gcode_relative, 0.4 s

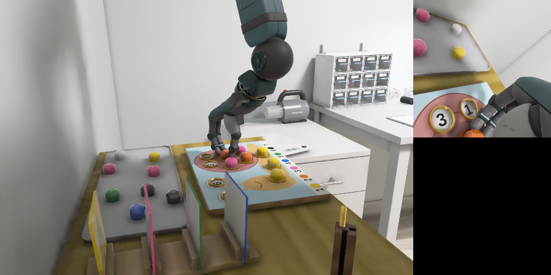R 336 -265 834, 1 -1 -100, 69 -72 1, 20, tips 16 27 124, 21 62 125, 3 61 125. Camera 323 413 1085, 7 -95 -30, -100 -7 -4

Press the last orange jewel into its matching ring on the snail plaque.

G91 G1 X0.1 Y-0.2 Z-0.1 A0.0 B0.0 C0.0 S23.2
M100 (thumb) 0.1 -11.2 2.2
M100 (index) 0.9 6.3 1.3
M100 (middle) -0.5 7.7 2.0
